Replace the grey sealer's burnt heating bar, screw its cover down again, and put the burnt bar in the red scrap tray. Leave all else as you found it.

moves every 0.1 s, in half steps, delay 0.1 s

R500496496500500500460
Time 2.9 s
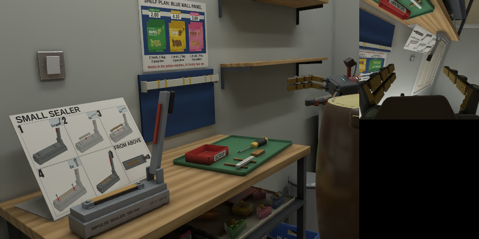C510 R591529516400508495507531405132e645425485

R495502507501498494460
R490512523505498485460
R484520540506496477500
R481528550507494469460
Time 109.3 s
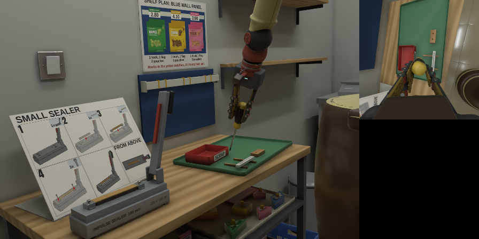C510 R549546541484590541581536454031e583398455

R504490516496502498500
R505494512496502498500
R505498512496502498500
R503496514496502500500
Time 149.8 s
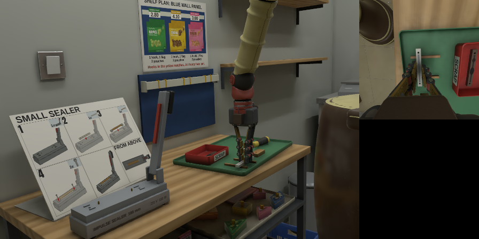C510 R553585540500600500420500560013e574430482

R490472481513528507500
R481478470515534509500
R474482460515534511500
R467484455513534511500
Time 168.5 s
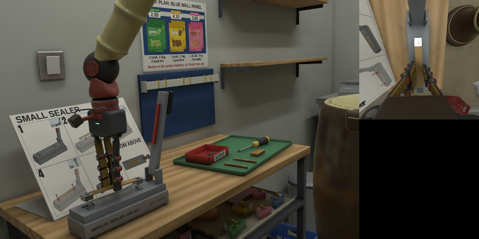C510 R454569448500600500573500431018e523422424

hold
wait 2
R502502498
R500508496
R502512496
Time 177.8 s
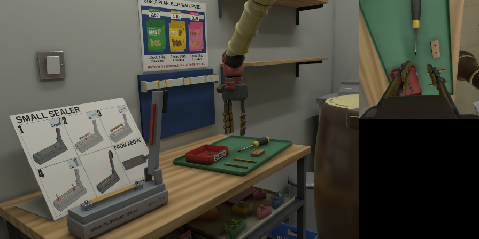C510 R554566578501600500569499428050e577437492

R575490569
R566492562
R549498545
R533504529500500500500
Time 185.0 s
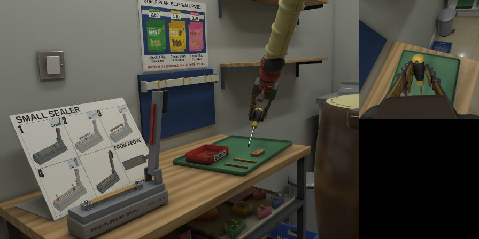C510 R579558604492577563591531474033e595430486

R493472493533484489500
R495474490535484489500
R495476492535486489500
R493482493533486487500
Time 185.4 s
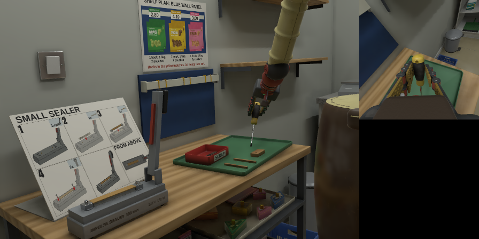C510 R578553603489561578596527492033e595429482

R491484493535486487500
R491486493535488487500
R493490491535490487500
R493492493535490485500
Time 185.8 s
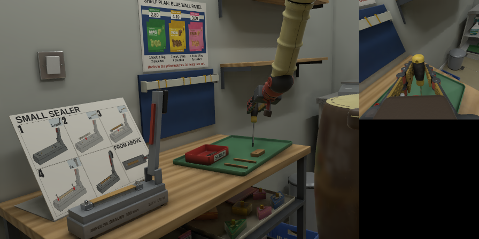C510 R576550601487541590598518507033e594433480

R493496491537492484500
R493500493537494484500
R493504493531494485500
R495510494519496492500
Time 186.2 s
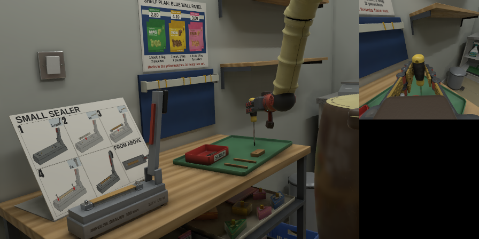C510 R575550600485519597599503515033e593443481

R498512496
R500512496
R501512494496500498500
R503512486488500499500
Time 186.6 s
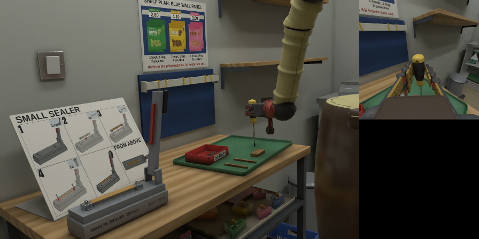C510 R574551600484513598599500516033e593450483

R504512478478500498500
R503510474465500495500
R501510474459500496500
R502510476457500496500
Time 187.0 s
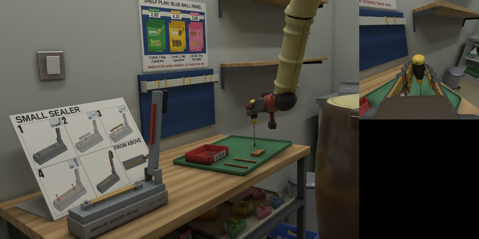C510 R575551597485528595599498516033e593443481

R502508478457500496500
R500508480455500496500
R500508484457500496500
R501506490457500496500
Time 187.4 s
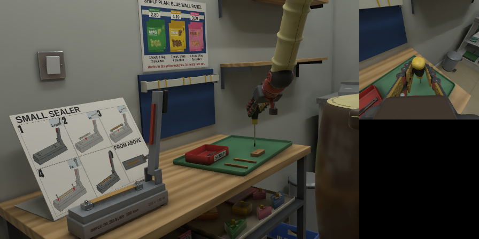C510 R575551595487554583599499516033e594429478

R501506492457500496500
R499506494459502496500
R498506496459500496500
R496506498459500496500
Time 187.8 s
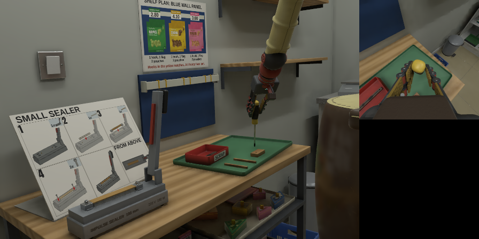C510 R576551595490576564599499516033e594422479

R496506498459500494500
R496506498459500494500
R498506498459502496500
R498506500459502496500
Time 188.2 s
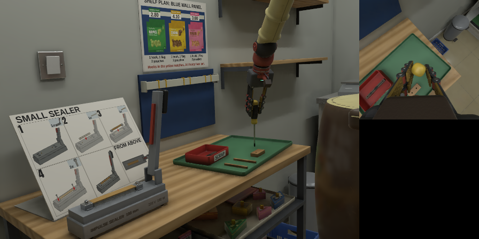C510 R575551597494591540599499516033e592424485

R498506502459500496500
R500506502459500496500
R500506502461500496500
R500506498467500495500
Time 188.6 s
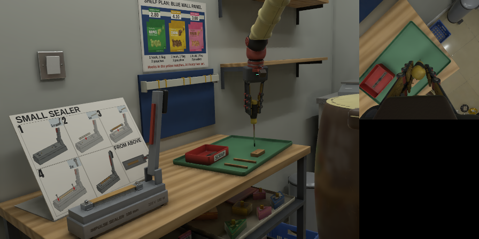C510 R575550599498599514599500516032e591434495

R497506494478502496500
R499508492488502499500
hold
R501508490
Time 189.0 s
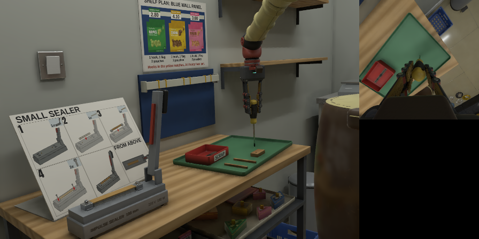C510 R575550600501600501599499516032e590444501

hold
R499508492496500500490
Re495508515
Re497504514
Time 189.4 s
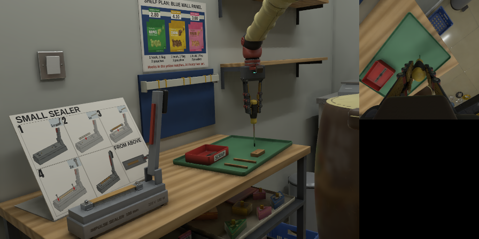C510 R575550600501600501599499516032e590445501

Re497504510
Re499508510
R499508490498500502500
hold
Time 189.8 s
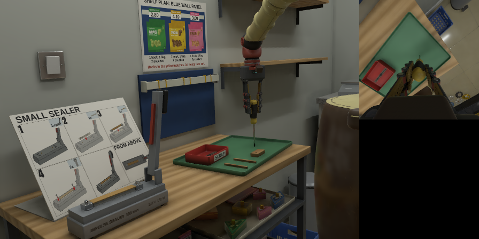C510 R575550600501600501599499516032e590445501

Re499508510
hold
hold
R499508492498500502507
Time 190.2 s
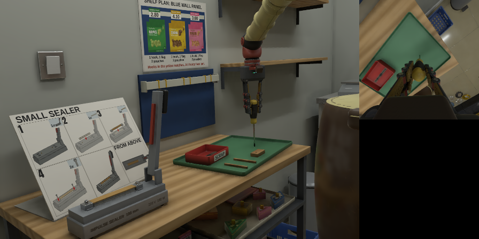C510 R575550600501600501599499516032e590444502

hold
hold
hold
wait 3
R498508500
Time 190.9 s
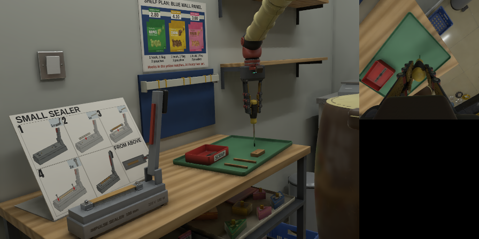C510 R575550600501600501599499516032e590444502

R497508506
R499508506
hold
hold
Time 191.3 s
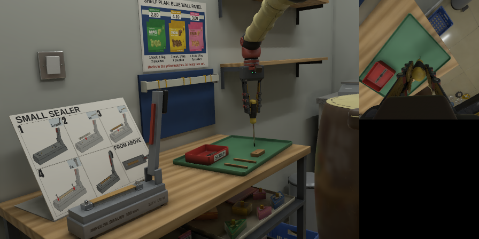C510 R574550602501600500599499516032e589447503

hold
R499508492498500500490
hold
hold
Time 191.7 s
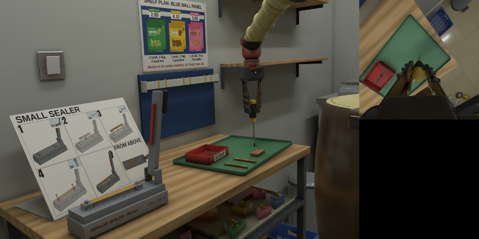C510 R574550602500600501599499516032e590447503

hold
hold
hold
hold
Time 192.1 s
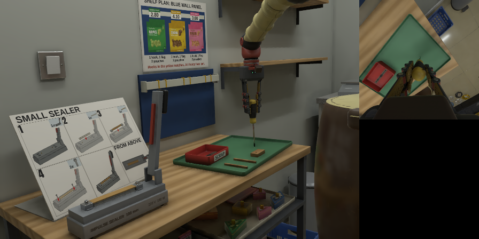C510 R574550602501600500599499516032e589447503

hold
R502498476510494503500
R502490458520488504500
R500480438524484504500
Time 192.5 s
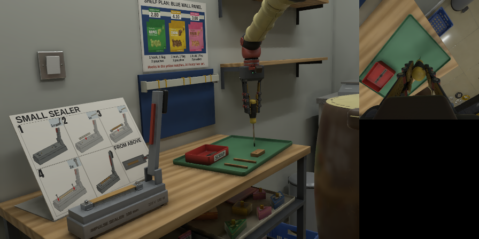C510 R574550601500600503598499518032e590443501

R495468428522484504500
R491466425524484502500
R487478409528482501500
R482488395530480501500
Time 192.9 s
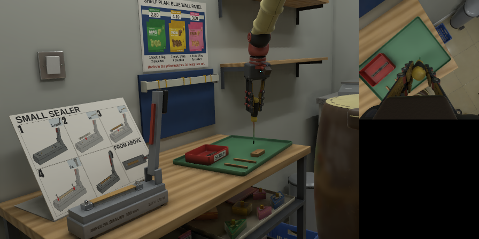C510 R573546588496597522596497529032e591418486

R479498388530478501500
R479504390530478501500
R482514393530480501500
R484520395530482501500
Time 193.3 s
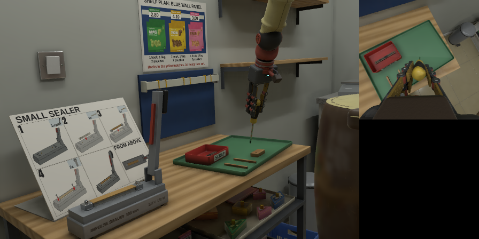C510 R569546565490589544590489542032e591403469

R484526397532482501500
R482528395534480501500
R482532395534482503500
R482532395532482503500
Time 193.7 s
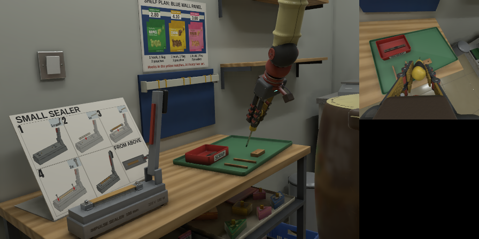C510 R565552543483576563584478550031e589403459

R476526394526480501500
R467514393518480502500
R461504393508480501500
R458496396500478498500
